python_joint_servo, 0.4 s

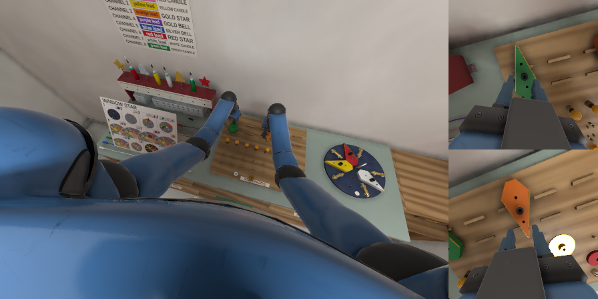R joints -14 33 60 -7 -83 23, 650 -102 80, 18 -8 -98, -16 -99 5, 38. L joints -7 35 54 4 -74 -19, 685 123 76, 24 -10 -96, -42 -91 -1, 38. Torso joints 745. Base. Camera 91 17 851, 44 12 -89, 27 -96 0
right.servo_j([-0.244, 0.568, 1.043, -0.126, -1.450, 0.407])
right.gripper.move(0.038)
left.servo_j([-0.127, 0.611, 0.942, 0.071, -1.295, -0.324])
left.gripper.move(0.038)
torso.move(0.745)
base.move(0.000, 0.000, 0.000)

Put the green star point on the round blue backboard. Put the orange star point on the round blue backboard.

right.servo_j([-0.235, 0.659, 0.867, -0.157, -1.322, 0.677])
left.servo_j([-0.127, 0.611, 0.942, 0.071, -1.294, -0.323])
